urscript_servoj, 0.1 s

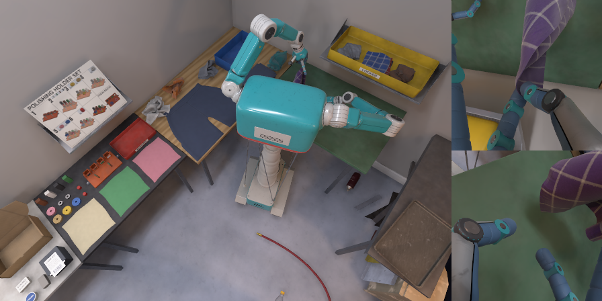R joints 23 70 -50 120 102 -43 30, 324 -203 970, 2 74 -67, 100 -2 1, 31, tips 0 -22 123, 96 0 109, 0 22 123, -96 0 109. L joints 153 14 -143 99 -159 -31 -49, 421 -39 1205, 16 -33 -93, -37 85 -37, 0, tips 0 1 124, 83 0 119, 0 -7 127, -85 0 117. Torso joints 578. Base. Camera -792 -85 2350, 40 22 -89, 35 -93 -8
servoj([0.4058, 1.2286, -0.8724, 2.0880, 1.7844, -0.7496, 0.5244]) # right
rq_move(193) # right
set_thumb([0.000, -0.022, 0.123]) # right
set_index([0.096, 0.000, 0.109]) # right
set_middle([0.000, 0.022, 0.123]) # right
set_ring([-0.096, 0.000, 0.109]) # right
servoj([2.6658, 0.2528, -2.4874, 1.7224, -2.7667, -0.5361, -0.8600]) # left
rq_move(255) # left
set_thumb([0.000, 0.001, 0.124]) # left
set_index([0.083, 0.000, 0.119]) # left
set_middle([0.000, -0.007, 0.127]) # left
set_ring([-0.085, 0.000, 0.117]) # left
set_torso([0.578])
set_base([0.000, 0.000, 0.0000])

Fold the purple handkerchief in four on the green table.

servoj([0.3602, 1.2057, -0.8442, 2.0560, 1.8577, -0.7353, 0.4270]) # right
set_thumb([0.000, -0.023, 0.123]) # right
set_index([0.096, 0.000, 0.108]) # right
set_ring([-0.096, 0.000, 0.108]) # right
servoj([2.6705, 0.2390, -2.4924, 1.7121, -2.7687, -0.5421, -1.0131]) # left
set_thumb([0.000, -0.015, 0.113]) # left
set_index([0.084, 0.000, 0.118]) # left
set_middle([0.000, 0.021, 0.110]) # left
set_ring([-0.085, 0.000, 0.118]) # left
set_base([0.000, 0.000, -0.0004])
